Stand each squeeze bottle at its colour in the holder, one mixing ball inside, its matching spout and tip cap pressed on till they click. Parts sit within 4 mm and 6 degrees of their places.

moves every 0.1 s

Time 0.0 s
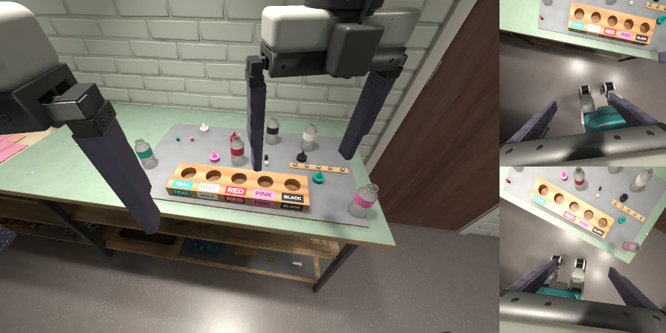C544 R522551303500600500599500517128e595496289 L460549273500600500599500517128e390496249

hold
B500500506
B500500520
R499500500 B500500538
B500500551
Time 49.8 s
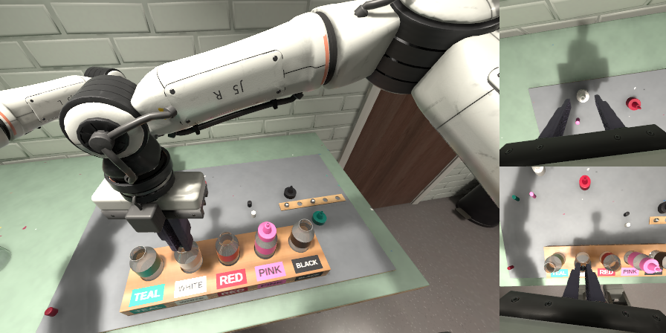C544 R471593290500600500600500500012e543512304 L425610357500600500599500517059e410536284

L501509501
L500512501
L500514500
L500514500
L501512500
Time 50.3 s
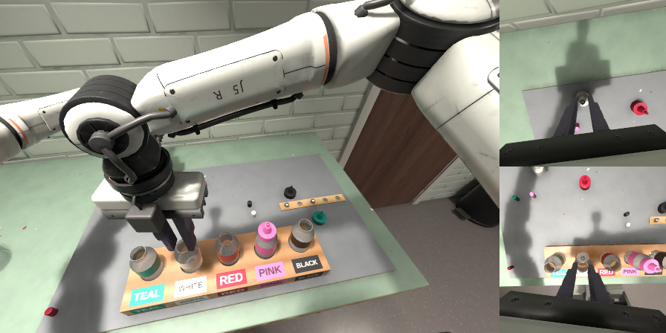C544 R471593290500600500600500500025e543512304 L425617357500600500599500517026e411539284

L501509500
L500506500
L500504500
hold
hold
L500501500500500500474
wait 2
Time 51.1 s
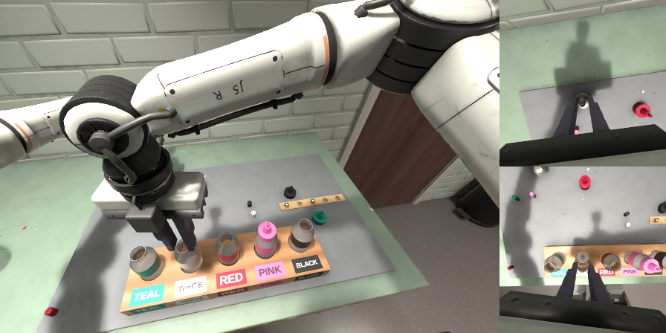C544 R471593290500600500600500500025e543512304 L425619357500600500599500517026e411541284

hold
hold
hold
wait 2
R501493501e502494498 L501493498
R503487503e505491498 L504483494
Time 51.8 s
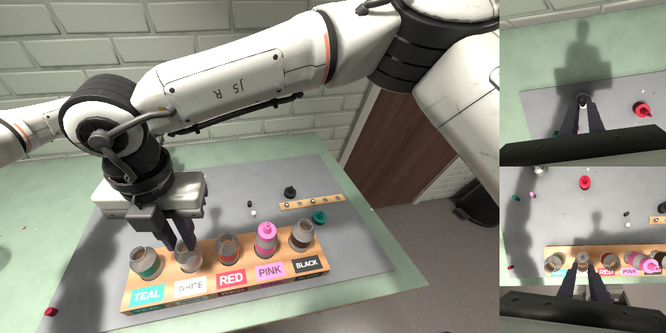C544 R471592290500600500600500500025e543511303 L426619357500600500599500517017e411540284

R511484508 L512471483498500499500
R521487515 L519467472497500499500
R530495521 L525468465496500499500e483474487
R535503525 L528472460495500499500e486478488
R538510527 L529476457495500499500e488482489
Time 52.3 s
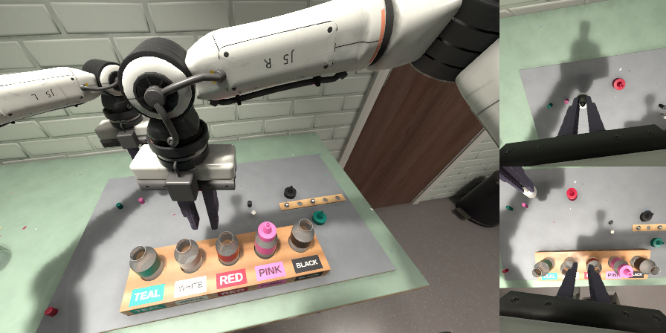C544 R483588299500600500600500500025e558510305 L436603341501600496599500517017e402528278

R538515527 L530478457495500499500e490486490
R537518526 L530480456494500499500e493489492
R536518526 L531481456494500498500e496489494
R536519526 L531482456495500499500e498488495
R535519525 L531483456495500499500e500488496
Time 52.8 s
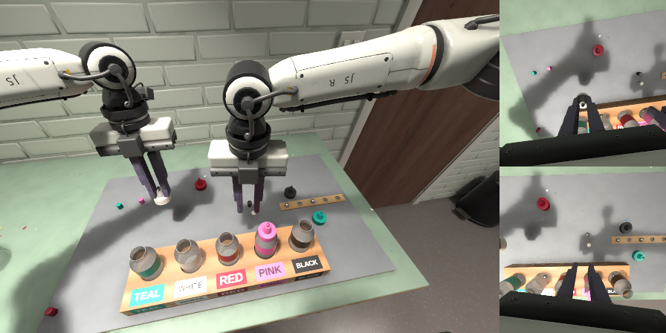C544 R504597314500600500600500500025e578516306 L453592317502599488599500517017e398521273

R535520525 L532485455494500499500
R535521525 L532486455494500498500
R535522525 L529491459495500498500
R534522524e520511495 L524497466496500499500
R528521521 L517504478497500499500
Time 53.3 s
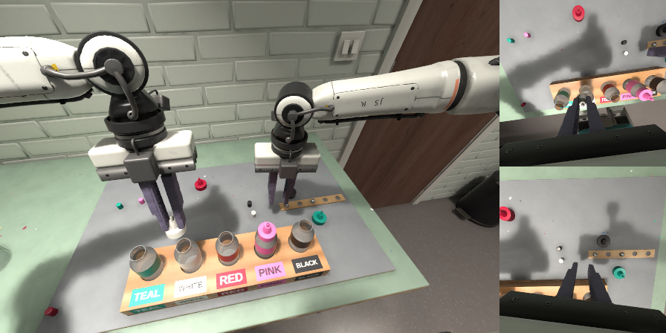C544 R523609327500600500600500500025e592524304 L468586295503598480599500517017e400517273

R522519516 L509508489498500499500
R514515510 L503506495
R506510505
R502504502
R501501500
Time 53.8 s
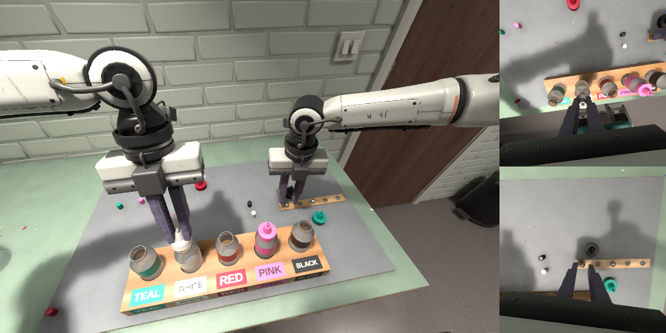C544 R530616332500600500600500500025e596528303 L470588292504597478599500517017e400518274

hold
R500500500
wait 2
R500507500 L500503501
R500513500 L501505500
R500514500 L501504499
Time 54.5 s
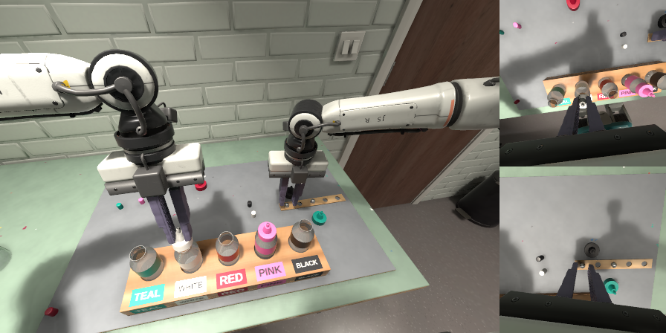C544 R530618332500600500600500500025e596529304 L470589292504597478599500517017e400518274

R500511500 L501502497501500500500
R500506500 L501502497507500501500
L500502498513500502500e497487492
L500503498514500503500
L500504499512500502500
